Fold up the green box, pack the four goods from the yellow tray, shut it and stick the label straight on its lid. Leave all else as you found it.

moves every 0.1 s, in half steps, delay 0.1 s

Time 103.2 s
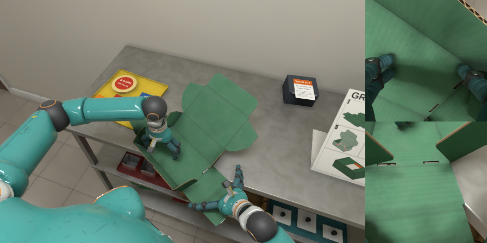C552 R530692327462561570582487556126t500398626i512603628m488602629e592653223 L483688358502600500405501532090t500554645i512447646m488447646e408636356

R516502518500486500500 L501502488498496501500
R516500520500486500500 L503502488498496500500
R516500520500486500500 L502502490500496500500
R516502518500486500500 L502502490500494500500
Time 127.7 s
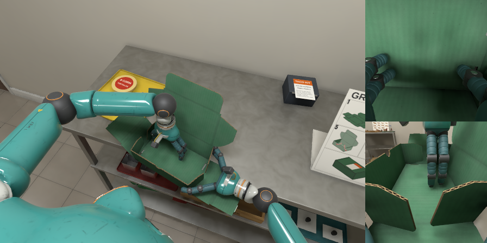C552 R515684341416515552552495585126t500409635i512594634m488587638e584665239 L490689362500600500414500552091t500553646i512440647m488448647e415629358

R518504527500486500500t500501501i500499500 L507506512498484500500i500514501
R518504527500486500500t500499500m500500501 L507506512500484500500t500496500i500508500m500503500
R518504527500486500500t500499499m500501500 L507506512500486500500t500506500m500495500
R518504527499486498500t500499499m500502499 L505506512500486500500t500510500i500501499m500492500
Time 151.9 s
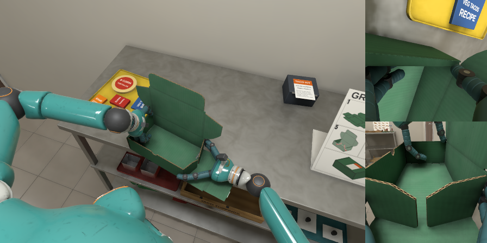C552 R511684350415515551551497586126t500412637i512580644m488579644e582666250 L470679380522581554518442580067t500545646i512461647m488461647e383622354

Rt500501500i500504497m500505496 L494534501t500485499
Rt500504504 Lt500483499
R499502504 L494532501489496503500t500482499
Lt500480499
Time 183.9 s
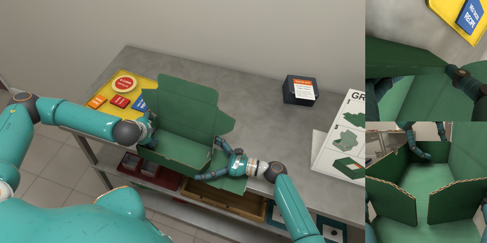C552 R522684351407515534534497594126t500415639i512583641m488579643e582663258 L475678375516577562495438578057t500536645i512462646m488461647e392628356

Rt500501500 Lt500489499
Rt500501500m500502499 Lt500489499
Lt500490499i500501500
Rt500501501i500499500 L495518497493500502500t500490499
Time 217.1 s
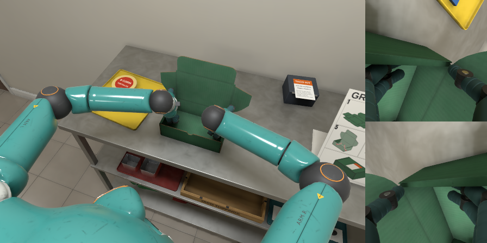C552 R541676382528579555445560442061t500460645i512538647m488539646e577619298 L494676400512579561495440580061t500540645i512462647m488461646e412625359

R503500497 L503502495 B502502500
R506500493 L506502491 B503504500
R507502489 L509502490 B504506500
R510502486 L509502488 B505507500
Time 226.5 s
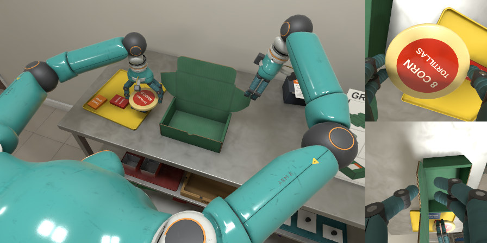C552 R559638386478597509462500407021t500480646i512519646m488519647e573598308 L468667403500600500400500509110t500566645i512439646m488439646e395622382

L618498463500518500500
L625500471500518500500
L625498471500518500500
L623498470500518500500
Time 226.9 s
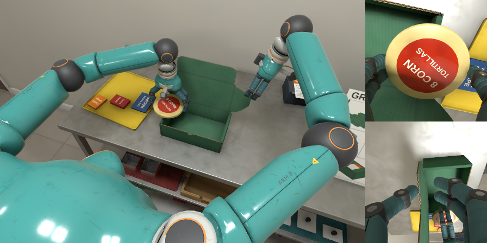C552 R559638387478597509462500407021t500480646i512519646m488519647e573598308 L493666394500600500403500523110t500566645i512439646m488439646e417618380

L615506475500518498500
L587530480500514498500
L552560488
L526582496500502498500
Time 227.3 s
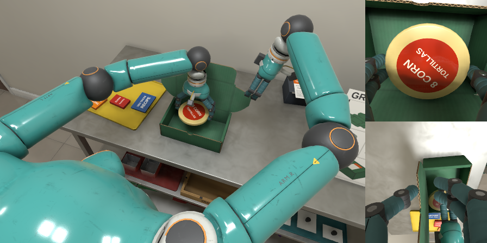C552 R560638386478597510462500407021t500480646i512519646m488519647e573598308 L514671388499600500406499534110t500566645i512439646m488439646e442616368

L510588500
L502576500
L500554500t500494501i500506501m500505501
L500528500t500498500i500502500m500502500
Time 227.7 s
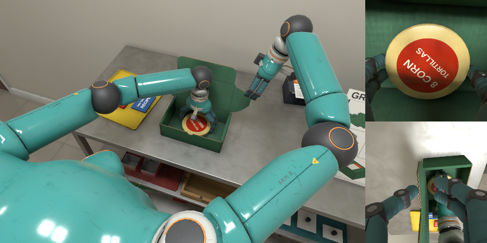C552 R559638387478597509462500407021t500480646i512519646m488519647e573598308 L517688388500600499406500534110t500566645i512439646m488439646e446624364

Lt500501500i500499500m500499500
Lt500502500i500498500m500498500
Lt500503500i500496500m500496500
Lt500504500i500496500m500495500
Lt500504500i500494500m500494500
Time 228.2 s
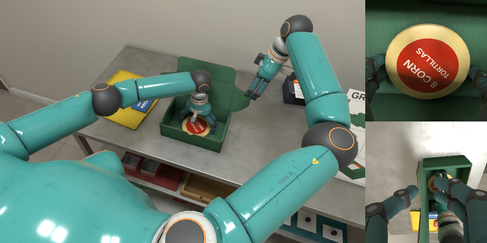C552 R559638386478597509462500407021t500480646i512519646m488519647e573598308 L517690388500600500406500534117t500570645i512436646m488436646e446626363

Lt500501500
Lt500498501i500498501
hold
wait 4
L498456500
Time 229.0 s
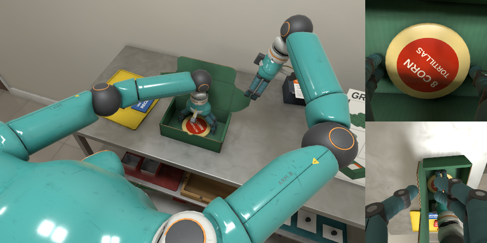C552 R559638386478597509462500407021t500480646i512519646m488519647e573598308 L517690388500600500406500534122t500570646i512431647m488431646e446626363

L496412501
L493394502
L483406502t500496500i500504500m500506501
L450436510500502502500t500488500i500512500m500513501
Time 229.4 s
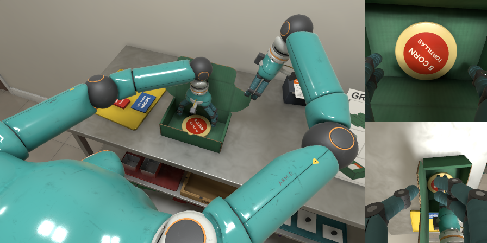C552 R559638386478597510462500407021t500480646i512519646m488519647e573598308 L516675388500600500406500534122t500570646i512431647m488431646e444619366

L413472520m500513501e408502556
L389494524500502500500t500492500i500511500m500511500e385516556
L381500524t500495500i500511500m500511500e379518547
L382500527498502500500t500496500i500504500m500504500
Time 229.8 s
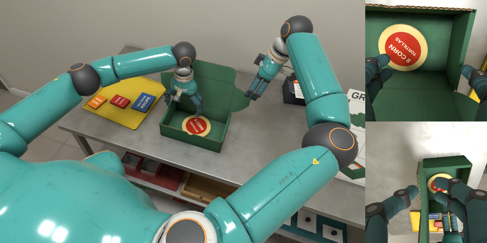C552 R559639387478597509462500407021t500480646i512519646m488519647e573599308 L500666392500600501406500535097t500558646i512443647m488444647e427618376

L386508530498504501500t500494500i500504500m500504500
L397510543i500500499m500499500
L410512558500502502500t500495500i500508500m500508500
L420518575500504502500t500500499i500503500m500502500
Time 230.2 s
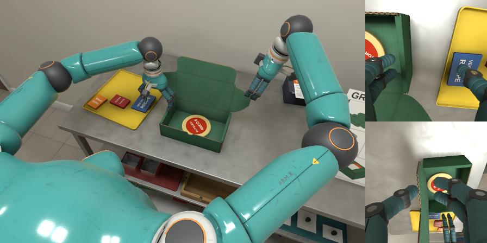C552 R559638386478597510462500407021t500480646i512519646m488519647e573598308 L476667400500600500407500537086t500552646i512450647m488450647e404621382

L428520583t500499499m500500499
L429522588500504500500t500486499i500510499m500509499
L436522583t500498500i500499500m500499500
L460514552m500498500
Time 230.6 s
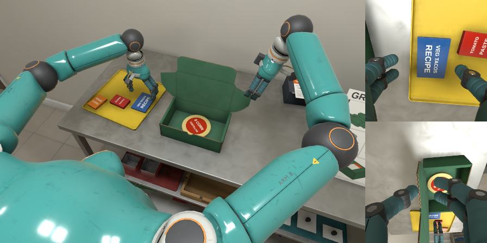C552 R559638386478597510462500407021t500480646i512519646m488519647e573598308 L460671417500600500408500539076t500548645i512455647m488454646e394622382

hold
hold
hold
L500500500
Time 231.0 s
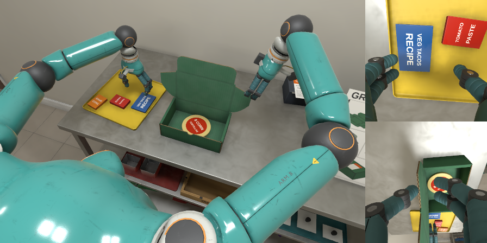C552 R559638386478597510462500407021t500480646i512519646m488519647e573598308 L455673424500600500408500540079t500549645i512453647m488453646e393622382

hold
L503514497t500501500i500499500m500499500
L510538492
L515556489
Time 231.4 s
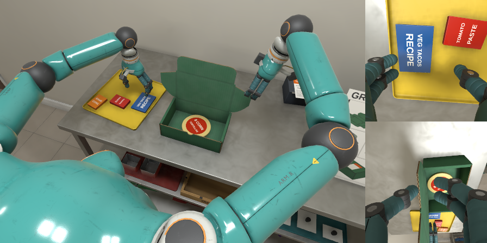C552 R559638386478597510462500407021t500480646i512519646m488519647e573598308 L455675423500600500408500540080t500549645i512452647m488452646e393622382

L515556489
L510548492
L503540497
L500526500
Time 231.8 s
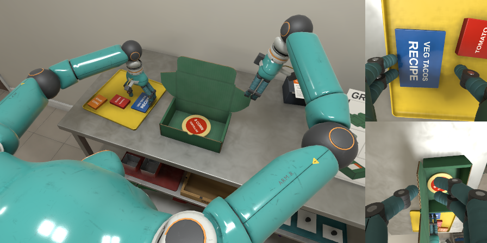C552 R559638386478597509462500407021t500480646i512519646m488519647e573598308 L458686422500600500408500540080t500549646i512452647m488452646e394628381

L500512500
L493506502
L486502505e489492502
L479500509
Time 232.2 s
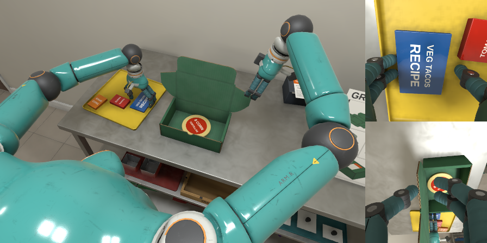C552 R559638386478597509462500407021t500480646i512519646m488519647e573598308 L457689422500600500408500540081t500549646i512451647m488451646e394630381

L477500509
L482500508
hold
L500494500t500501500
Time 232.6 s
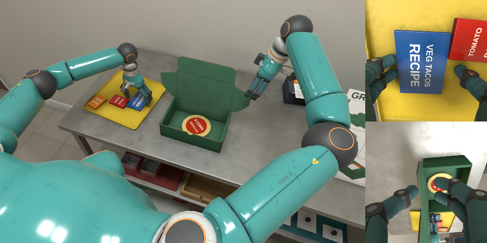C552 R559638386478597509462500407021t500480646i512519646m488519647e573598308 L453689424500600500408500540081t500549646i512451647m488451646e391629381

L505482497i500499500
L509472498i500499500
L511470497
L509478496
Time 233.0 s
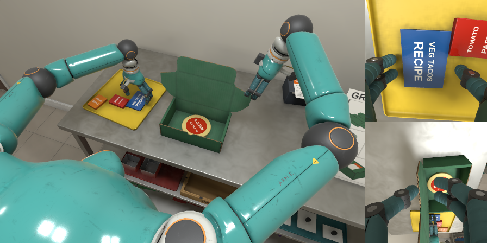C552 R559638386478597510462500407021t500480646i512519646m488519647e573598308 L454685423500600500408500540082t500550646i512451647m488451646e392627381

L505490497
hold
hold
hold
L499514504t500502500i500498500m500497500
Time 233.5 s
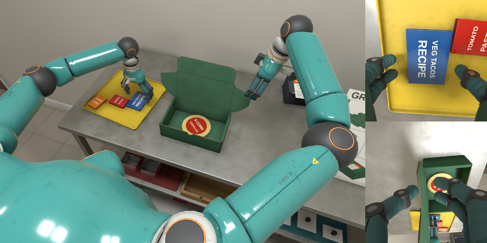C552 R559638386478597509462500407021t500480646i512519646m488519647e573598308 L455683423500600500408500540082t500550646i512451647m488451646e392626382

L497528505
L496534507t500502500m500498500
L498530508
L499520506
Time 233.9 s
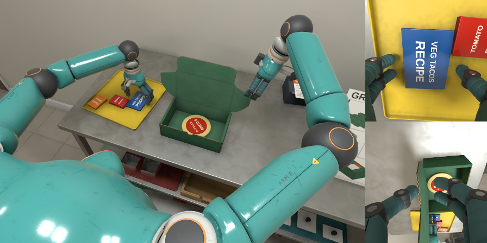C552 R559638386478597509462500407021t500480646i512519646m488519647e573598308 L455688424500600500408500540086t500552646i512449647m488449646e393628381

hold
Lt500494500i500506500m500505500
hold
L498506501501498502500m500506500
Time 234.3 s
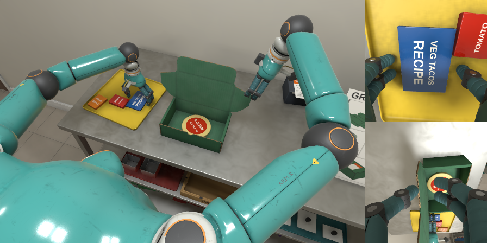C552 R559638386478597509462500407021t500480646i512519646m488519647e573598308 L455689424501600500408501540086t500552646i512449646m488449646e393629381

Li500506500m500506500
Li500506501
Lt500503500i500506501m500506501
Li500506501m500506501
Lm500505500
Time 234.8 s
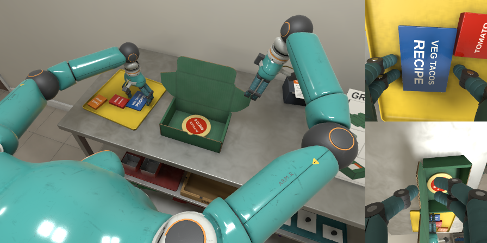C552 R559638386478597509462500407021t500480646i512519646m488519647e573598308 L455689424501600500408501539078t500549646i512453646m488456646e393629381

Li500505500m500505500
L496506501i500505500m500505500
Lm500505500
Li500506500
Lm500505500
Li500505500m500505500
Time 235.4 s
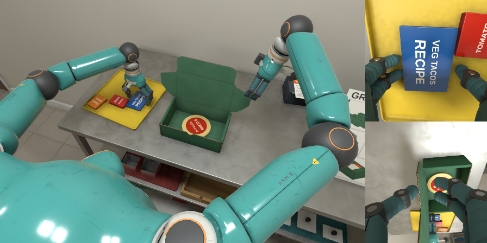C552 R559638386478597509462500407021t500480646i512519646m488519647e573598308 L455689424501600500408501539076t500551646i512456646m488459646e393629381

Li500505500
Li500505500m500505500
Li500505501
Li500505501m500505500
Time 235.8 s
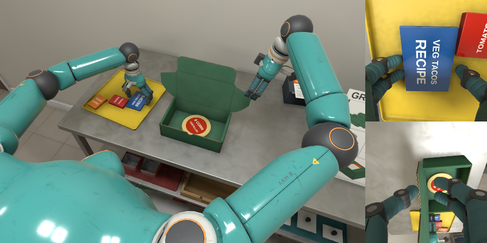C552 R559638386478597510462500407021t500480646i512519646m488519647e573598308 L455689424501600500408501539074t500551646i512459646m488461646e393629381

Lm500505500
Li500505500m500505500
Lm500505500
Lm500505500
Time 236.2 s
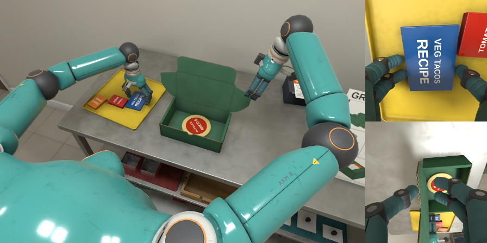C552 R559638386478597510462500407021t500480646i512519646m488519647e573598308 L455689424501600500408501539071t500551646i512460646m488465646e393629381

Li500505500m500499500
Li500505500m500499500
hold
Li500505500
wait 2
Li500505500
Lt500495500i500501500m500501500
Lt500491500i500504500m500504500
Lt500491500i500505500m500505500
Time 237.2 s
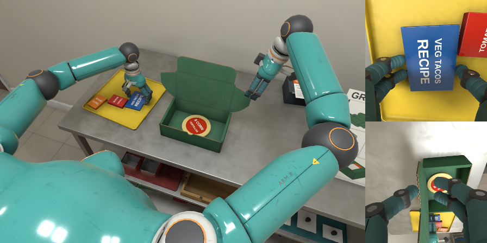C552 R559638386478597510462500407021t500480646i512519646m488519647e573598308 L455689424501600500408501539068t500550645i512463646m488466646e393629381

Lt500492500i500507500m500507500
Lm500507499
hold
Li500506500
hold
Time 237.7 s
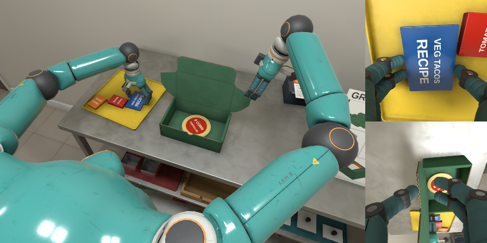C552 R559638386478597510462500407021t500480646i512519646m488519647e573598308 L455689424501600500408501539066t500548645i512464646m488466646e393629381

L498490500
L499460498
L510434486
L527430465
